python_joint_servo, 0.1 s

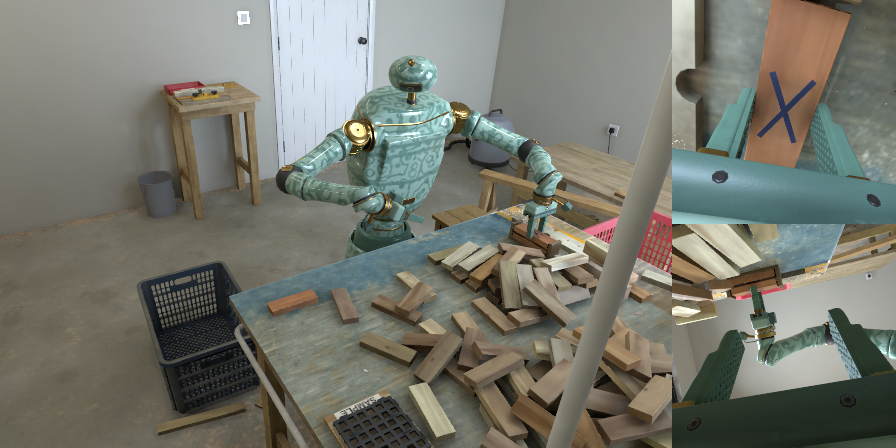R joints 61 73 -46 106 159 -81 132, 475 -241 206, 0 88 -47, -100 0 0, 71. L joints 82 37 -69 85 110 -117 83, 588 230 62, 0 0 -100, 0 -100 0, 46. Torso joints 201. Base. Camera 1551 -1138 935, -76 44 -48, 50 87 0
right.servo_j([1.072, 1.271, -0.803, 1.849, 2.782, -1.412, 2.297])
right.gripper.move(0.071)
left.servo_j([1.434, 0.650, -1.204, 1.488, 1.926, -2.034, 1.444])
left.gripper.move(0.046)
torso.move(0.201)
base.move(0.000, 0.000, 0.000)

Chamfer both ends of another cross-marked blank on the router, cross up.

right.servo_j([1.048, 1.156, -0.811, 1.921, 2.783, -1.177, 2.214])
left.servo_j([1.489, 0.696, -1.198, 1.527, 2.020, -2.104, 1.408])
left.gripper.move(0.036)
